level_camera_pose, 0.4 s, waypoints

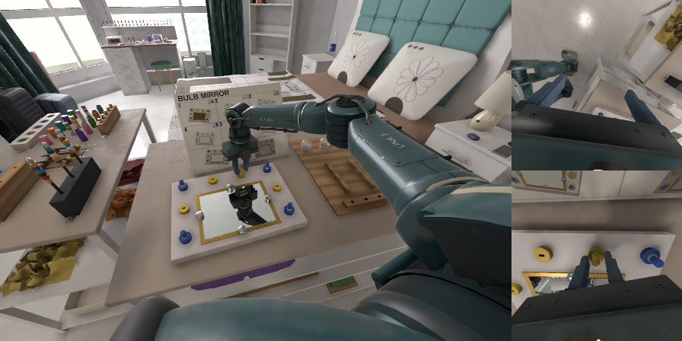R -54 465 524, -3 100 1, 86 2 51, 28. L -413 241 28, 0 100 1, -50 -1 86, 110. Base. Head -26 42. Camera 1328, 0 67 74, 100 0 0
R487616381497600501586502551028 L397560257500600501450499586110 B500500500 E500500

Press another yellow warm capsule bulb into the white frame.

R504608378497600501586502551031
